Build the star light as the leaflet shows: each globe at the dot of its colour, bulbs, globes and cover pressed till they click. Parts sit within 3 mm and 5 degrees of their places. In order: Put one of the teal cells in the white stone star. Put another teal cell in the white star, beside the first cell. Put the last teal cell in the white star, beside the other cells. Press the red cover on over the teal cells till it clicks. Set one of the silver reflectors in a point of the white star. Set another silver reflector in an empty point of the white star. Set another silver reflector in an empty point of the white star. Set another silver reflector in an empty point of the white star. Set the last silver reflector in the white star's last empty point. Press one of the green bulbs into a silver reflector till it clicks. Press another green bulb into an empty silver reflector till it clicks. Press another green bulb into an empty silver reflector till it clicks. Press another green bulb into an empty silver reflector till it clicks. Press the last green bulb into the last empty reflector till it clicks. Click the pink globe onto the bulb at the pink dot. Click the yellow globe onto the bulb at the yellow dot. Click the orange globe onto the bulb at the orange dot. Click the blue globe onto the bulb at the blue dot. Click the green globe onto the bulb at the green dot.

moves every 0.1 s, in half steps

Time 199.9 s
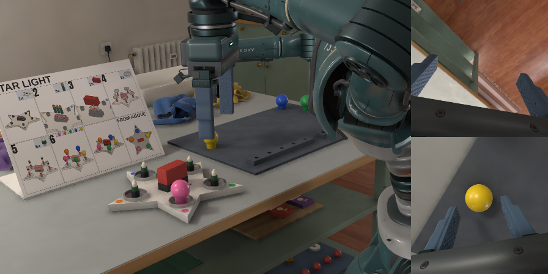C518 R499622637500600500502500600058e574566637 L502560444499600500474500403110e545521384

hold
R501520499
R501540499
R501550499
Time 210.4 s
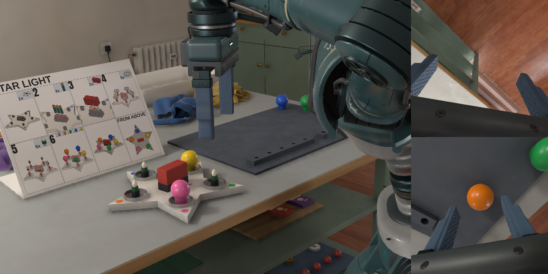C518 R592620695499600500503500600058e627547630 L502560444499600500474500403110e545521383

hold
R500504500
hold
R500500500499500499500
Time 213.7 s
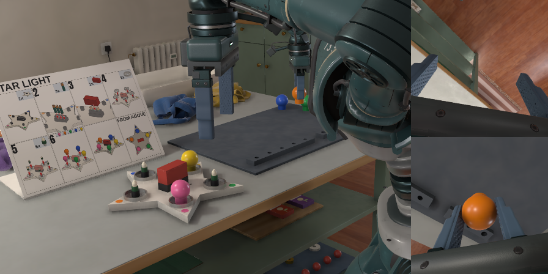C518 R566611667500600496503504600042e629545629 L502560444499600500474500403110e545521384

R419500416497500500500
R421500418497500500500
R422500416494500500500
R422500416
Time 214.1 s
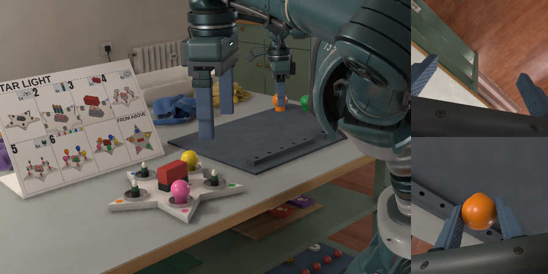C518 R549611649500600494503506600042e621548633 L502560444499600500474500403110e545521384

R421500418497500500500
R419500419497500500500
R421500418
R421500418496500502500
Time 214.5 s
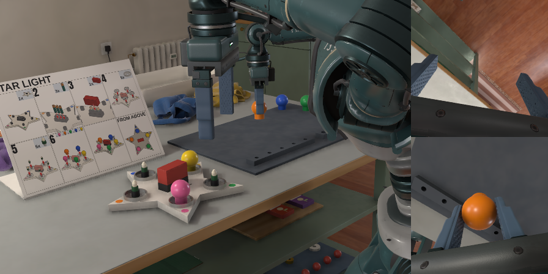C518 R532611632500600492503508600042e607555638 L502560444499600500474500403110e545521384

R421500418
R421500418497500500500
R421500418497500500500e399528498
R419500416e399518493
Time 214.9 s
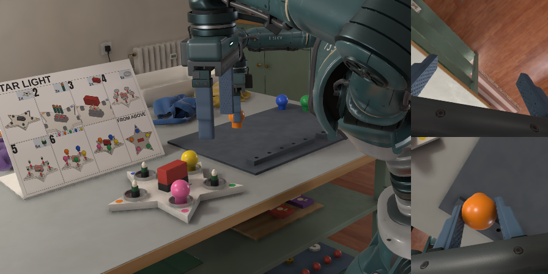C518 R517611616500600490503510599042e587562639 L502560444499600500474500403110e545521384

R421500418496500502500e403520485
R421500418e398522476
R421500418497500500500
R421498418
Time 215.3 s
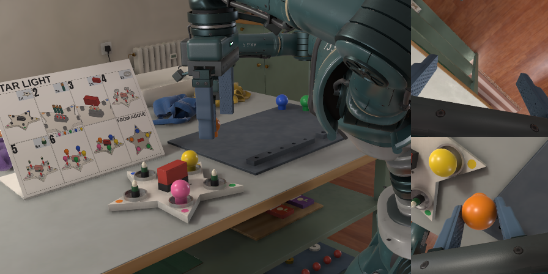C518 R498611596500599488503512599042e565566634 L502560444499600500474500403110e545521384

R421500418497500500500
R422500416496500502500
R421500418
R421498418497500503500
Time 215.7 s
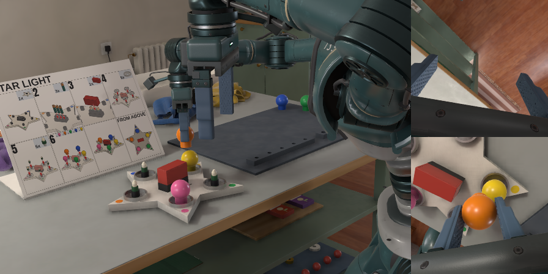C518 R483611581500599486503514599042e545568623 L502560444499600500474500403110e545521384

R421500418
R421500418497500500500
R422502419
R427504423497500503500
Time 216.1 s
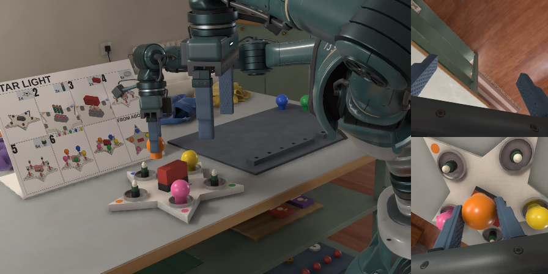C518 R464612561501599484503516599042e529568606 L502560444499600500474500403110e545521384

R439508437497500503500
R455514457
R473518476
R488518489499500501500
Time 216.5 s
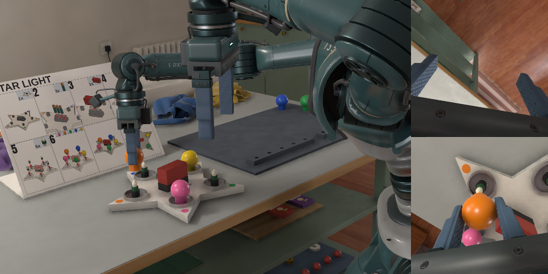C518 R454614551500599483503517599042e521567594 L502560444499600500474500403110e545521384

R497516497
R499510499
R500506500
R500502500
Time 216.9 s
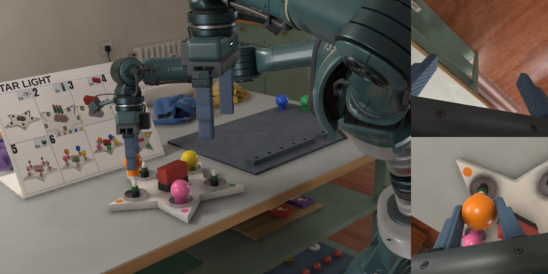C518 R454617551500598483503517598042e521568593 L502560444499600500474500403110e545521384

hold
hold
R500518500
R501536501
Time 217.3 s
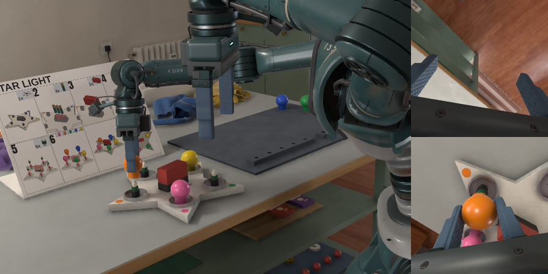C518 R454619551500598483503517598042e521569593 L502560444499600500474500403110e545521384

R501540501
R500530500
R500520500
R500514500
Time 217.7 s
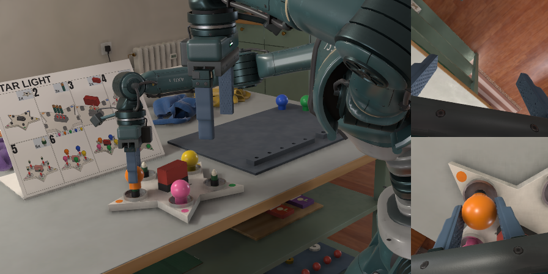C518 R454625551500598483503517598042e522572593 L502560444499600500474500403110e545521384

R500510500
hold
R500504500
R500502497
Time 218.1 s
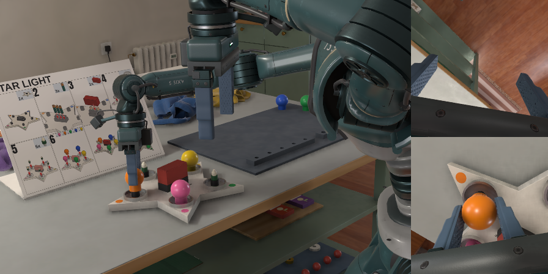C518 R454626550500598483503517598042e522573592 L502560444499600500474500403110e545521384

R501502496
R501502496
R500504497503500500500
R500506500508500500500
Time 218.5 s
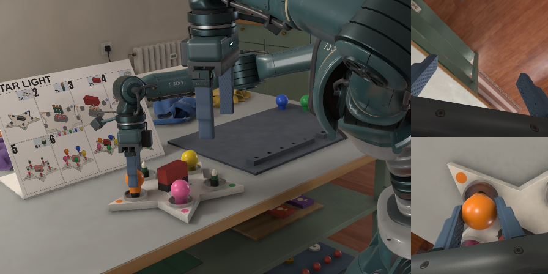C518 R454627550500599484503516599042e522573592 L502560444499600500474500403110e545521384

R499506499517500499500
R499506499523500499500
R500508497520500499500
R500512500513500501500
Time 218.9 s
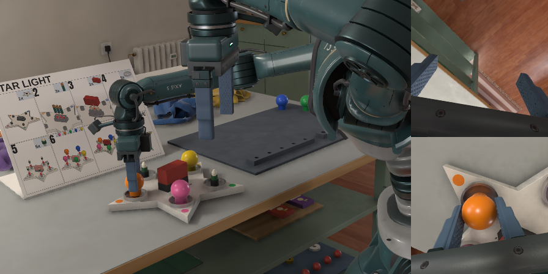C518 R454628550501600498503502600042e519571587 L502560444499600500474500403110e545521384

R500518500
R500522500
R500528500
R501532501
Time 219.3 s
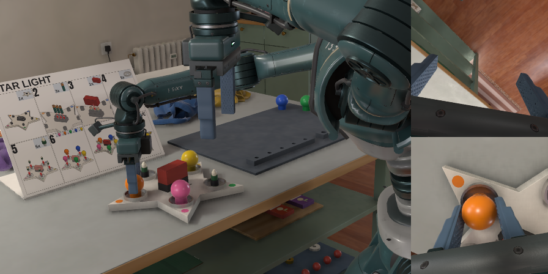C518 R454629549499600499503501600042e519571586 L503560444499600500474500403110e545521384

R501522501
R501512501
R501502501
R501496501501500499500
